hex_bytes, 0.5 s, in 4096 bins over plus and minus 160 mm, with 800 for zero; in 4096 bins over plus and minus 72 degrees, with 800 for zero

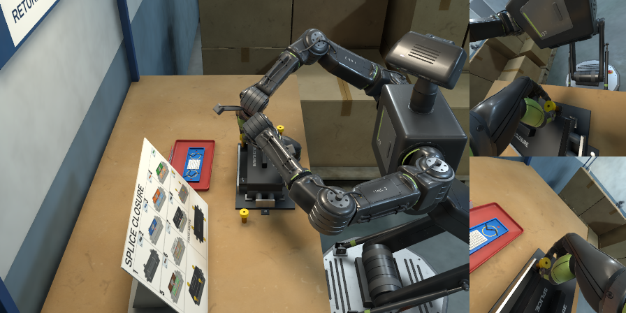R 6 904 1223, 0 100 0, -16 0 99, 10, tips 14 29 124, 15 63 125, 7 44 63, -10 43 56, -22 42 51. L 133 905 1047, 0 100 0, -77 0 -64, 9, tips 14 -30 124, 16 -64 125, 7 -45 62, -10 -42 56, -22 -42 51. Base. Camera 996, -2 63 78, 100 2 0

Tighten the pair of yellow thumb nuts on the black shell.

7F77FD7FF7F9806945FFF7FD7FC80080080080080080C7F38008008008008008008047FF7F480A7FC948FFF8178077FF800800800800800800800800800800800800800800800
